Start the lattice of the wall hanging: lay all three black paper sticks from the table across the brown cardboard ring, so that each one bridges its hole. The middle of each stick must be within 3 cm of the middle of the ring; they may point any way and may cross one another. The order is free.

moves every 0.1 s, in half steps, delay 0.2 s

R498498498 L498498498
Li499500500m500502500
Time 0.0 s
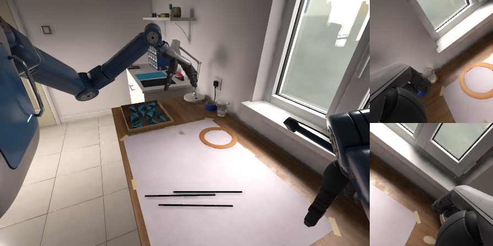C530 R593597315500600500592501540136t521485675i530648677m506649678r482650673l460647646e522547198 L502579479500600499408499460136t521515675i530352677m506351678r482350673l460353646e379575467

Li497500500m500527498r500515502l500503502
Li494500500m500563479r501559491l502531509
Li493500499m502577446r502584458l509576494
Lm503556439r503572424l511587455
Lm503524456r501533433l506555432
Lm501505483r501506464l502516451
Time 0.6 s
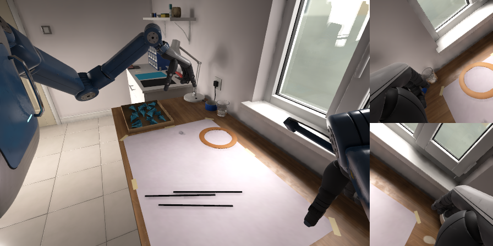C530 R593597315500600500592501540136t521485675i530648677m506649678r482650673l460647646e522547198 L501579479500600499408499460100t521516675i522356678m508433629r484437631l468429639e379575467

Lm500502491l501499481
Li499499500m500500493r501500498l501499494
L501498492500502500500t500497501i499502500m500500495l501499495
L503496481500506500500t500493501i500506500l500499496
L510498462500512500500t500490501i500509500
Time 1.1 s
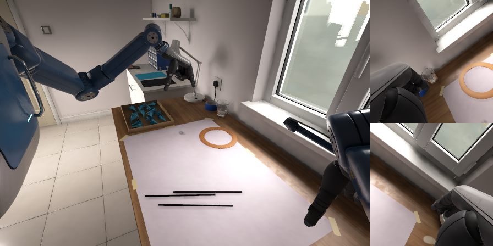C530 R593597315500600500592501540136t521485675i530648677m506649678r482650673l460647646e522547198 L502579478500600499408499461095t522514676i521358678m509438606r486443594l470445586e379576467

L516498440498520500500t500489501i500509500
L523500421496528503500t500490500i500510500
L529502406496534503500t500490500i500510500
L530504402496538501500t500489500i500511500
L528504404496540501500t500489500i500510500
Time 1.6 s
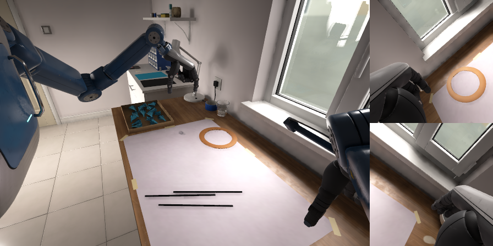C530 R593597315500600500592501540136t521485675i530648677m506649678r482650673l460647646e522547198 L508579460498600498402497483069t522497677i521374678m509438606r486443594l469445585e385577465

L527506410494540501500t500489500i500511500
L526508412494538501500t500490500i500511494
L526510414494538501500t500491499i500511488e553516477
L524510415494538501500t500491494i501510483
L524512417494538501500t500490486i502509484
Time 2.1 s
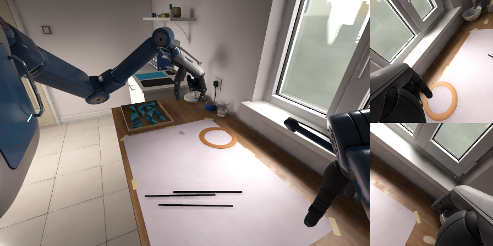C530 R593597315500600500592501540136t521485675i530648677m506649678r482650673l460647646e522547198 L514581439495600497401496514046t522483677i522392672m509438606r486443594l469445585e396579462

L525514419496538501500t501491483i502509490
L525516421496538501500t500497491i502509496
L523518421494538501500t500496492i501510500
L521520423494538503500t501494494i501511500
L521522423494538503500t502491494i501505500
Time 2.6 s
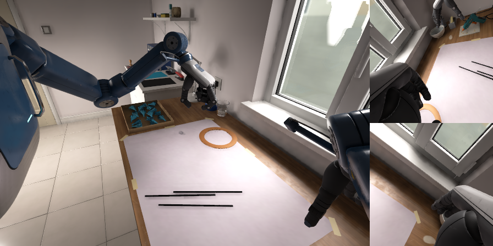C530 R593597315500600500592501540136t521485675i530648677m506649678r482650673l460647646e522547198 L521586418492600496412495547027t522471660i524407657m509438606r486443594l469445585e409581456

L524524425496538501500t502490498i501505500
L524526425496538501500t501492500e556512458
L522528425494538501500t501492500
L521532423494538501500t500502499i500501499
L522538425496538501500t500493496i501509495m500500498r500499498l501500498
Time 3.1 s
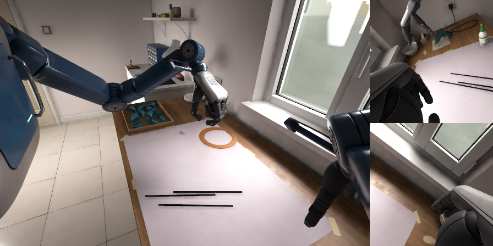C530 R593597314500600500592500540136t521485675i530648677m506649678r482650673l460647646e522547198 L527592398488599496434495575010t524458655i526414657m509438605r486443594l469445585e424583447

L522540427496538501500t500501500i499500500m500499500r500499500l501500500
L522542427496538501500t500496501m500500501
L520548428496536501500t500496500i500501500m500500501r500501500l501500500
L520556430496536501500t502484494i503514493m500500496r500500496l500499497
L519562434496538501500t500498500i500499500m500500499r500501500l500500499
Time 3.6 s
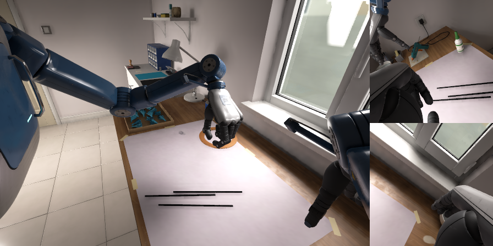C530 R593597314500600500592501540136t521485675i530648677m506649678r482650673l460647646e522547198 L533605377485599498466497594003t524453654i526417656m509438605r486443594l470445584e437584436

L518574436496538501500m500500501r500500501l500500501
L516582440496538501500t499507504
L514586451496532501500e541490465
L510584464498522500500e529490477
L505574479498510498500e513500480
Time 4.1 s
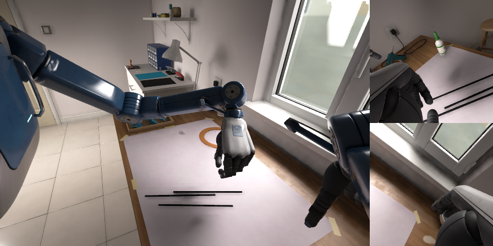C530 R593597314500600500592500540136t521485675i530648677m506649678r482650673l460647646e522547198 L538626362482598500498499600004t524452655i526415656m509438605r486443594l470444585e449584423

L500560488
L498542498
L498528500
L498514500
hold
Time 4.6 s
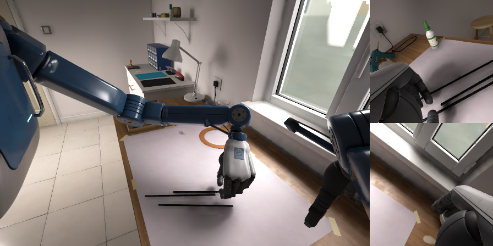C530 R593597314500600500592500540136t521485675i530648677m506649678r482650673l460647646e522547198 L539639360482598500501500600004t524452655i526415656m509438605r486443594l470444585e449585420

hold
hold
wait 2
L496496503
L496494503
hold
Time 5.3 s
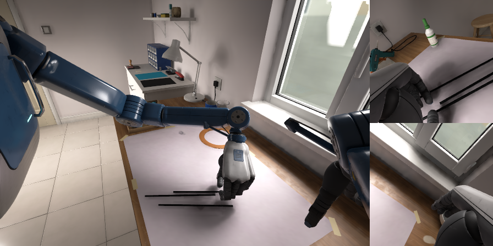C530 R593597314499600500592501540136t521485675i530648677m506649678r482650673l460647646e522547198 L539639360483598500501500600004t524452655i526415656m509438605r486443594l470444585e449586420

hold
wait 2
L496502503
L497506507502500500500
L497510507
L497508505
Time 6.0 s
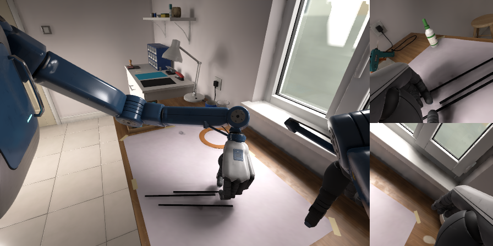C530 R593597314500600500592500540136t521485675i530648677m506649678r482650673l460647646e522547198 L539640361483598500501500600004t524452655i526415656m509438605r486443594l470444585e449586420

L496508501
L498506500
L498504500
L498504500
L498504500
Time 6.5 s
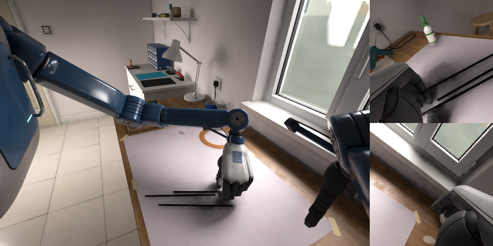C530 R593597314500600500592500540136t521485675i530648677m506649678r482650673l460647646e522547198 L539642361483598500501500600004t524452655i526415656m509438605r486443594l470444585e448586420

L498504500
L498504500
L496498501
L496496501
hold
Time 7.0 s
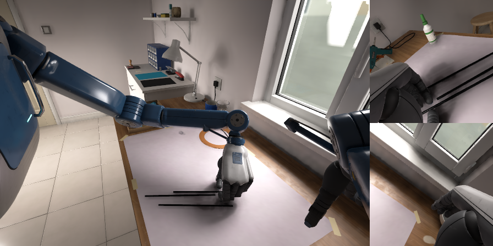C530 R593597314500600500592500540136t521485675i530648677m506649678r482650673l460647646e522547198 L538643361483599501501500600004t525452655i526415656m509438605r486443594l470444585e448587419

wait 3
Lt500496500i500502500
Lt500493500i500504500
Li500504500
Li501505500
Lt500497500i501505500
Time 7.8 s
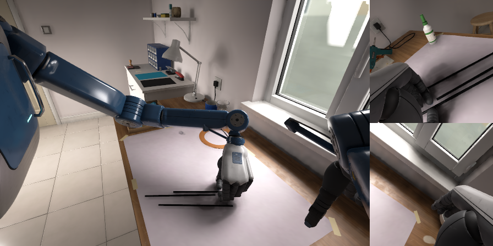C530 R593597314499600500592501540136t521485675i530648677m506649678r482650673l460647646e522547198 L538643361483598501501500600000t525447655i526418656m509438605r486443594l470444585e448587419

Lt500497500
Lt500497500i500505500
Lt500496500i500504500
L498496500t500499499i500502499r500500499l500500499
L498490500t500497498i500503498m500500496r500500496l501500496
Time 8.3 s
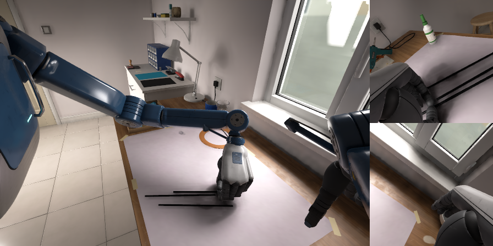C530 R593597314500600500592500540136t521485675i530648677m506649678r482650673l460647646e522547198 L538643361483598501501500600000t525443655i526423657m509439605r486443594l470444585e448587420

L498482500
L498472500t501496498i501504498m500500495r500500496l501499496
L498468500m500500495r500500496l501499496
L498472502
L496480503t500496498m500500496r500499496l500499497
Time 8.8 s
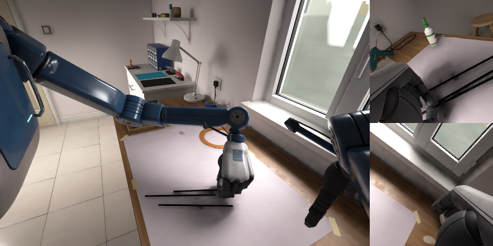C530 R593597314499600500592501540136t521485675i530648677m506649678r482650673l460647646e522547198 L539638361483599501501499600000t525443655i527423657m509438598r486443588l470443579e449586420

Lm500500496r500499496l500499497
hold
L498498500m500499497r499499497l500499498
hold
Lm500499498r499498499l500499499
hold
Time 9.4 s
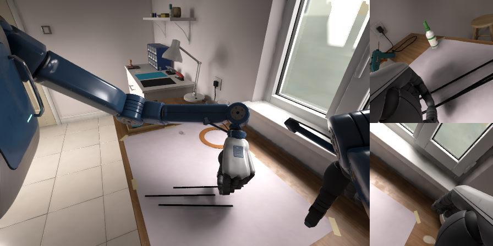C530 R593597314499600500592501540136t521485675i530648677m506649678r482650673l460647646e522547198 L539636361483598501501500600000t525443655i527423657m509437592r486442582l469441574e449585421

L499492508500498500500
L501484518498496500500
L507478541498488498500
L511478565495480497500
L515480591495472497500
L518482608493466497500
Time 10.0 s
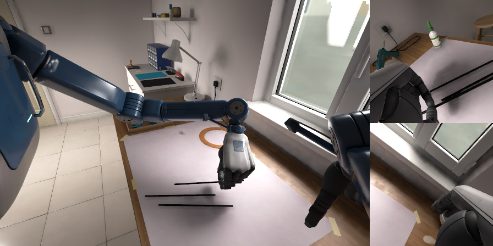C530 R593597314499600500592500540136t521485675i530648677m506649678r482650673l460647646e522547198 L541632370484599497490502600000t525443655i527423657m509437592r485441582l469441574e447584425

L521484614493462495500
L521486614493462495500
L521488610495462495500
L520490606495462495500
L518492604495460493500
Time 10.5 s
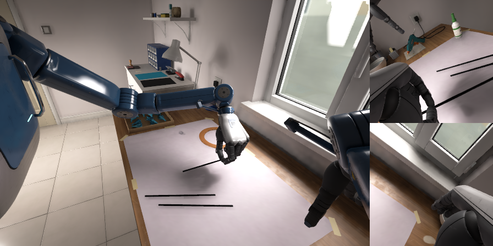C530 R593597314500600500592500540136t521485675i530648677m506649678r482650673l460647646e522547198 L547629396489599487461508592000t525443655i527423657m509437592r485441582l469441574e437583437

L518494604493460493500
L518496606493460495500
L520500604495462495500
L520502606495462495500
L520504606495462493500
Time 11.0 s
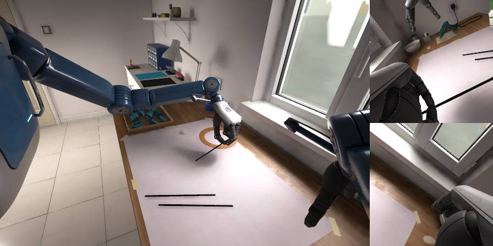C530 R593597314500600500592500540136t521485675i530648677m506649678r482650673l460647646e522547198 L553628423499598479433515572000t525443655i527423657m509437592r485441582l469441574e428583444

L521508610495462493500
L521512612497462494500
L520520604497466494500
L517530588499470494500
L513540563499480496500
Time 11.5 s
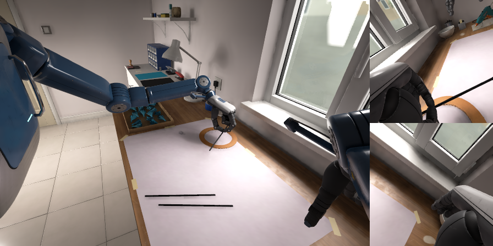C530 R593597315500600500592500540136t521485675i530648677m506649678r482650673l460647646e522547198 L559632453511596474413522544000t525443655i527423657m509437592r485441582l469441574e426582447

L508544537
L504538513
L500528502
L498512498
L497502496
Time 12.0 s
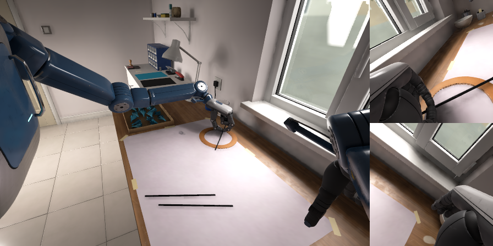C530 R593597315500600500592501540136t521485675i530648677m506649678r482650673l460647646e522547198 L561641460513596474410523538000t525443655i527423657m509437592r485441582l469441574e428581446

hold
hold
hold
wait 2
L497498496
hold
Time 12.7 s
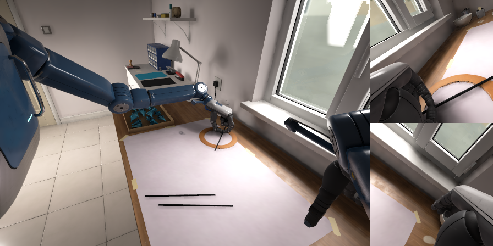C530 R593597315500600500592501540136t521485675i530648677m506649678r482650673l460647646e522547198 L561642460514596475410523538000t525443655i527423657m509437592r485441582l469441574e428582445

hold
hold
L498498500t500498499i500503499
Lt500499500i500501500
Lt500501500i500499500
L498494498
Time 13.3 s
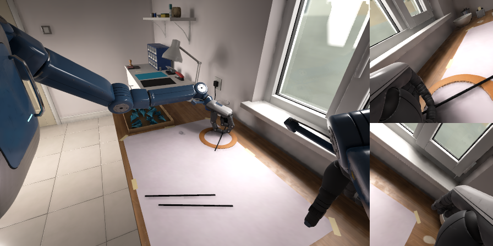C530 R593597315500600500592501540136t521485675i530648677m506649678r482650673l460647646e522547198 L561642460513596475410523538000t524443655i526424657m509437592r485441582l469441574e428582445

L498488498t500502500i500498500
L497480496t500503500i500497500m500500503r500501503l500501502e505490507
L492470487t500506500i499494500m500501508r500502506l501503504
L481462473t500507500i499493500m500501510r500501506l500501503
L467462447502508500500m500500508r500500505l501503505
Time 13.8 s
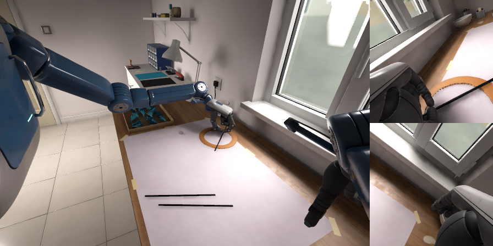C530 R593597315499600500592501540136t521485675i530648677m506649678r482650673l460647646e522547198 L561639459513596475410522538000t524447655i526420657m509437595r486442585l469443576e426582447

L457466424502518502500m500501505r500499505l501502504
L450472411503526504500m499500503r500500503l501502504
L447480406503530506500m499500503r500500503l501500503
L447484404503532506500r500501502
L445488402503534506500r500501502
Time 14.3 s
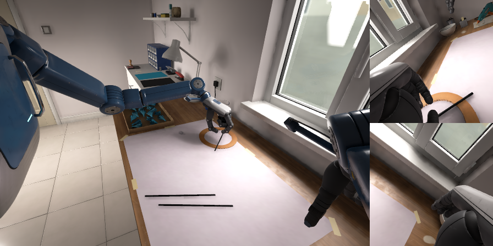C530 R593597314499600500592501540136t521485675i530648677m506649678r482650673l460647646e522547198 L550631440509597477417520552005t524452655i525414657m509438604r486442592l470446583e416586449

L445490402503536506500l500499501
L445494402503536506500
L447496402503536506500
L447496402503538506500
L447498402505538507500
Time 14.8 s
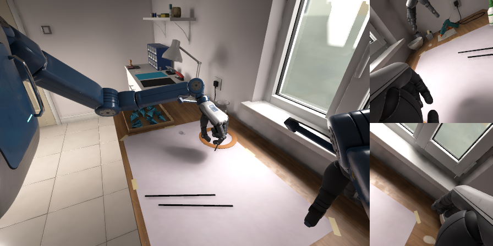C530 R593597315499600500592501540136t521485675i530648677m506649678r482650673l460647646e522547198 L536629416499598481435514575005t524452655i526414657m508438605r486443594l470444584e412589448

L444500400505538507500
L444502400503538506500
L445502402503538506500
L447506402505536507500
L447508402505534505500
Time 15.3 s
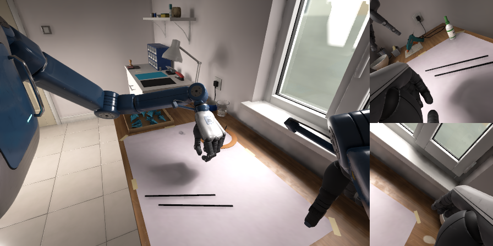C530 R593597314499600500592501540136t521485675i530648677m506649678r482650673l460647646e522547198 L522630391490599489463507593005t524452655i526414657m508438605r486443594l470444584e414591444

L447512402503532506500
L445514406503532506500
L451518413503528506500
L457520424503522504500
L468524441500516502500
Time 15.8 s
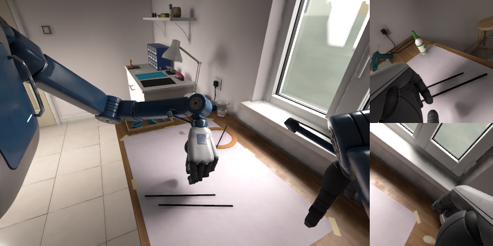C530 R593597314499600500592501540136t521485675i530648677m506649678r482650673l460647646e522547198 L508634367484599498490501600005t524452655i526414657m508438605r486443594l470444584e419595437

L475524458500510502500
L484522478
L492516489
L498508498
hold
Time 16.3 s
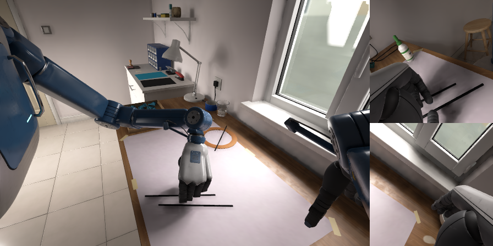C530 R593597314500600500592501540136t521485675i530648677m506649678r482650673l460647646e522547198 L503640357483598500498500600005t524452655i526414657m508438605r486443594l470444584e419597433

hold
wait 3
L496498503
hold
hold
hold
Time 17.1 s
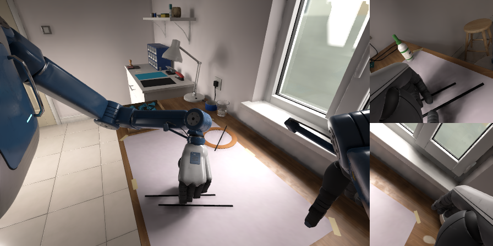C530 R593597314499600500592501540136t521485675i530648677m506649678r482650673l460647646e522547198 L503640357483598500498500600005t524452655i526414657m508438605r486443594l470444584e419598433

L498500500
L498504500
L498510500
L498510500
L498508500
L498504500
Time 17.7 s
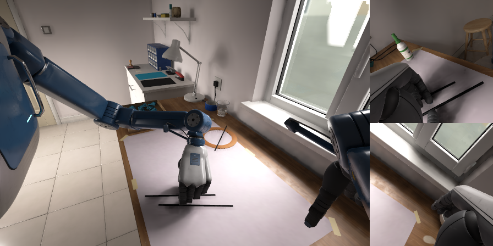C530 R593597314499600500592501540136t521485675i530648677m506649678r482650673l460647646e522547198 L503642357483598500498500600005t524452655i526414657m508438605r486443594l470444584e419598432

L498504500
L498502500
L498502500
L498498500
hold
hold
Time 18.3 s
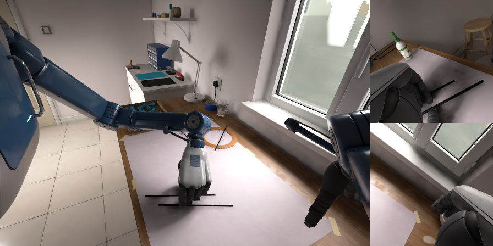C530 R593597314500600500592500540136t521485675i530648677m506649678r482650673l460647646e522547198 L503643357483598500498500600005t524452655i526414657m508438605r486443594l470444584e419598432

hold
hold
hold
Lt500497500i500504500
Lt500495500i500506500
hold
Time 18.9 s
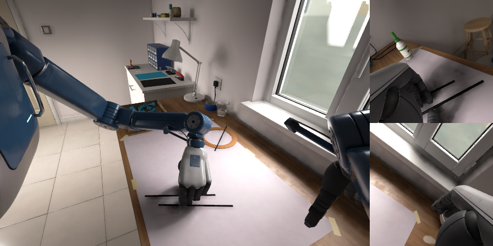C530 R593597314499600500592501540136t521485675i530648677m506649678r482650673l460647646e522547198 L503643357483598500498500600005t524452655i526414657m508438605r486443594l470444584e419598432

Lt500496500i501506500
Lt500497500i501506500
Lt500497500i501506500
L496498503500502500500t500496499i500505499
Lt500496499i500503499
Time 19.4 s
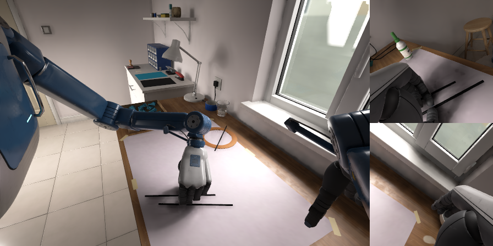C530 R593597314499600500592501540136t521485675i530648677m506649678r482650673l460647646e522547198 L503643357483598500498500600000t524446655i527423658m508438605r486443594l470444584e419598432

L498494500t500500499
L498488500t501498498i501504498m500500498r500500498l501500498
L498480500t501497498i501505497m500500495r500500496l501499496
L498472500r500500496
L498470500i500504498m500500495r500500496l501499496
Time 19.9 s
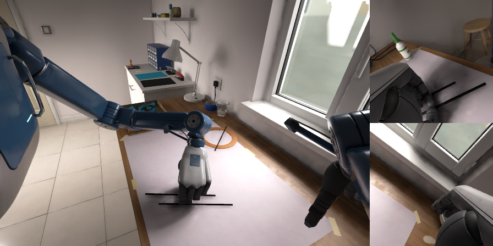C530 R593597314499600500592501540136t521485675i530648677m506649678r482650673l460647646e522547198 L503641357483598500499500600000t525445655i527425657m509438603r486443592l470444582e419598433

L498474500m500500496r500500496l500499497
L498484500m500500496r500499496l500499497
L498492500m500500496r500499496l500499497
Lm500500496r500499496l500499497
hold
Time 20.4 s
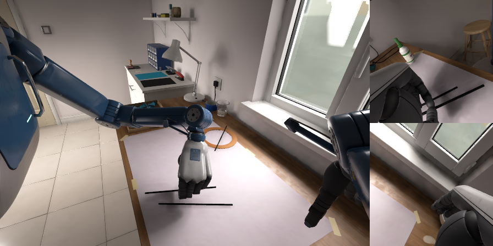C530 R593597314499600500592501540136t521485675i530648677m506649678r482650673l460647646e522547198 L503636357483598500499500600000t525445655i526426657m509438596r486442586l470442577e420597433

Lm500499497r500498498l500499498
L499494504498498500500
L504486511498496498500
L514482532498490498500t500496498r499499499
L526478554498484498500
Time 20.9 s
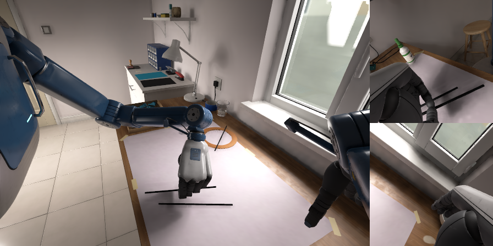C530 R593597314499600500592501540136t521485675i530648677m506649678r482650673l460647646e522547198 L503635358483599499498501600000t525445655i526426657m509437592r486441582l469441574e420596434

L538478579495476497500
L545480596495470497500
L550484605493466495500
L551486607493462495500
L551488607495460495500
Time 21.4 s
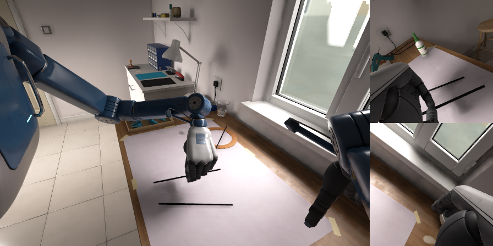C530 R593597314500600500592500540136t521485675i530648677m506649678r482650673l460647646e522547198 L514630377486599491476505597000t524445655i526426657m509437592r485440582l469441574e416593441

L551492607495460495500
L550492605495462493500
L548496603495460493500
L548496603495460493500
L550500603495460495500
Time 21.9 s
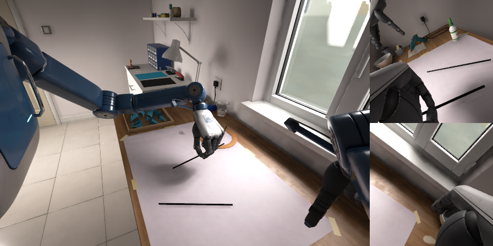C530 R593597314500600500592500540136t521485675i530648677m506649678r482650673l460647646e522547198 L528628404494598482444512582000t524445655i526426657m509437592r485440582l469441574e410590447

L550500605495460495500
L550504605495460493500
L550508605497462492500
L550512605497464494500
L549518597497466494500
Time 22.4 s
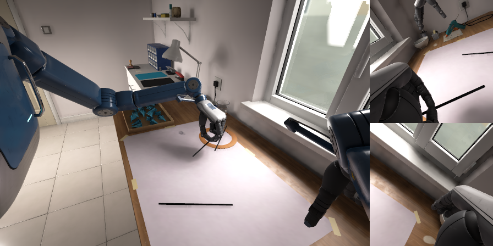C530 R593597315500600500592500540136t521485675i530648677m506649678r482650673l460647646e522547198 L540629428504597475422519560000t524445655i526426657m509437592r485440582l469441574e410588449

L543528588499470494500
L534536567501480496500
L522544543501490496500
L512542520
L503532508
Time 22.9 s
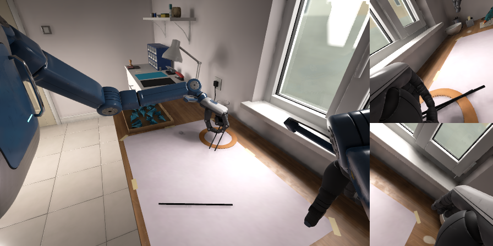C530 R593597315500600500592500540136t521485675i530648677m506649678r482650673l460647646e522547198 L552637451513596474411523539000t524445655i526426657m509437592r485440582l469441574e416587448

L500516500
hold
hold
hold
hold
